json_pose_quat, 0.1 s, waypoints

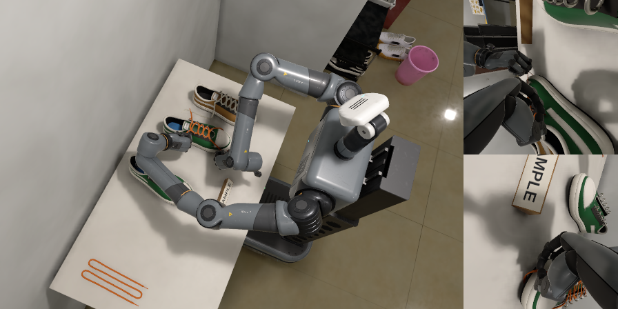R 404 0 33, 29 -67 -68, 64 66 -39, 0, tips 17 38 108, 24 49 109, 6 44 67, -13 41 59. L 585 19 89, 19 -75 -63, 97 4 24, 0, tips 17 -40 108, 24 -49 109, 6 -45 64, -14 -43 56. Base. Camera 324 526 1452, 3 -35 -93, -92 -38 11
{"right": {"position": [0.404, 0.000, 0.033], "rotation": [0.260, 0.274, 0.874, -0.304], "gripper": 0.000, "thumb": [0.017, 0.038, 0.108], "index": [0.024, 0.049, 0.109], "middle": [0.006, 0.044, 0.067], "ring": [-0.013, 0.041, 0.059]}, "left": {"position": [0.585, 0.019, 0.089], "rotation": [0.377, 0.662, 0.614, -0.207], "gripper": 0.000, "thumb": [0.017, -0.040, 0.108], "index": [0.024, -0.049, 0.109], "middle": [0.006, -0.045, 0.064], "ring": [-0.014, -0.043, 0.056]}, "base": [0.000, 0.000, 0.000]}

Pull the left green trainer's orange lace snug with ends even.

{"right": {"position": [0.390, -0.024, 0.035], "rotation": [0.170, 0.221, 0.929, -0.244], "thumb": [0.018, 0.042, 0.106], "index": [0.024, 0.044, 0.106], "middle": [0.006, 0.045, 0.066], "ring": [-0.013, 0.040, 0.060]}, "left": {"position": [0.585, 0.019, 0.088], "rotation": [0.372, 0.663, 0.617, -0.204], "thumb": [0.018, -0.044, 0.106], "index": [0.024, -0.044, 0.106], "ring": [-0.013, -0.042, 0.057]}}
